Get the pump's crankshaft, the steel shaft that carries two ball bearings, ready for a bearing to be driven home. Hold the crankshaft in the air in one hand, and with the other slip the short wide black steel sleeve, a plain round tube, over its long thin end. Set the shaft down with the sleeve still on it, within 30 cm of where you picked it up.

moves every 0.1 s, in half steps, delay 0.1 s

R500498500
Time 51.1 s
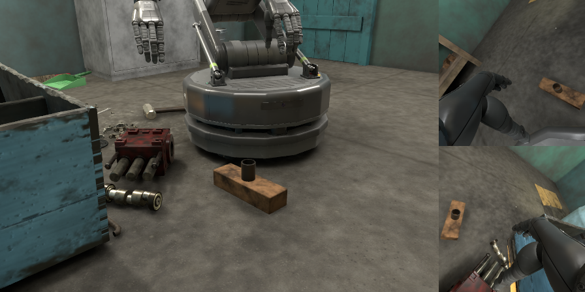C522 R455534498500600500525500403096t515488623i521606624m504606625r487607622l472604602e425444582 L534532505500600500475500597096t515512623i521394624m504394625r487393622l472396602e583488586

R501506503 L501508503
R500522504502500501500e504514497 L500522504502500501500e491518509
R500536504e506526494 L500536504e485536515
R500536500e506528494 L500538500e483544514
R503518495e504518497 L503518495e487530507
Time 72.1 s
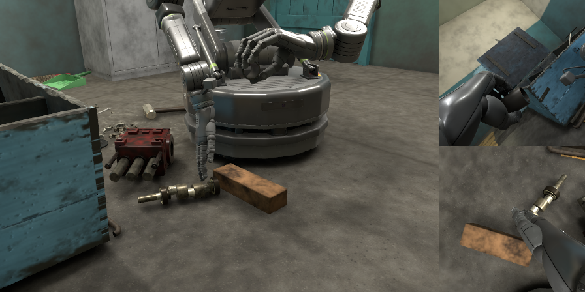C522 R501596479573568507443566451029t556604574i527644597m500652603r486644598l460623585e455496543 L512536442429565474566575507031t515473624i521427625m503427625r488432622l472430609e595491516

R476504489490466515500m504501499r497501499
R478506490489466517500
R478506490489466517500m502501498
R480504491489466517500m501503497
R477506492489466517500
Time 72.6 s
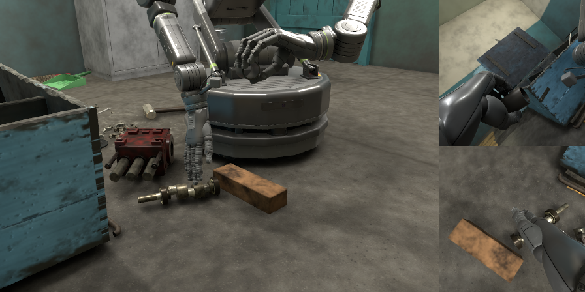C522 R495599477558579520453552429029t556604574i527644597m504652604r483645597l460623585e450495537 L512536442429565474566575507031t515473624i521427625m503427625r488432622l472430609e595491516

R480506491490466515500
R482504492491470513500m500501498 Lt502479494i500511498m501507498
R487502495492478511500m500500499
R492500498494488506500m500499500
hold
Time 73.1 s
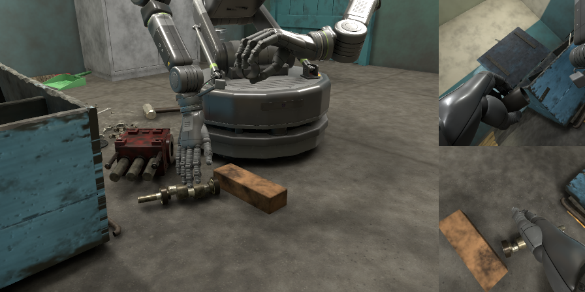C522 R490600475544586526466542416030t556604574i527644597m504654601r483645597l460623585e448494533 L512536442429565474566575507031t515473624i521427625m504427625r488432622l472430609e595491516

hold
R500498500500500500500
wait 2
Rt502499501i500499502m500500501
Rt517484510i498491509m500495506r500498502
Rt522456528i496478519m500480516r501490510l502497503
Rt502427543i495471522m500471519r503479517l504495506
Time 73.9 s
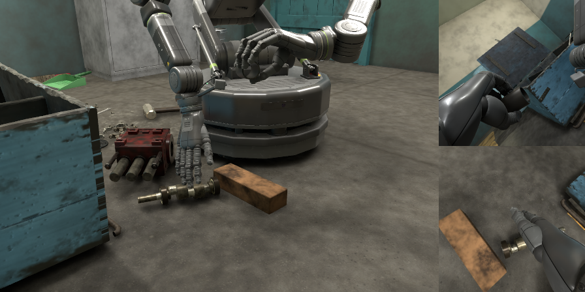C522 R490601475543586526467542415034t566595580i526638603m504650606r483644599l460623585e448494533 L512536442429565474566575507031t515473624i521427625m504427625r488432622l472430609e595491516

Rt461412541i496473517m500463515r504471519l508489512
Rt444431523i498482509m500473508r503475513l509486513
Rt454457505m500484503r502483507l506491508
Rt477479497l503494505
Rt490491497l502497502
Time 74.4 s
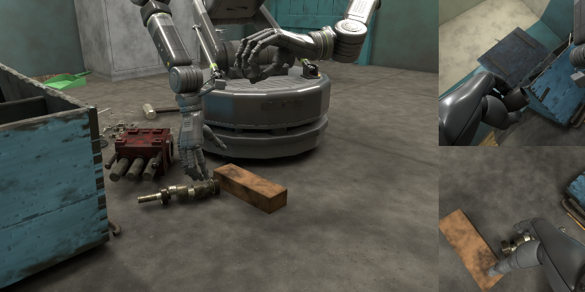C522 R490601475543586526467542416096t519492624i521606624m504607625r487608621l470608600e448494533 L512536442429565474566575507031t515473624i521427625m504427625r488432622l472430609e595491516

hold
R500498500499498502500t498503500i500493501m500497500r500497500l501498502
R496498498498492504500t499509501i500487501m500491500r500491500l500495503
R493500496494484506500t500514501i500485501m500488500r500488500l500491504
R489502494492478510500t500515501i500487500m500488500r500489500
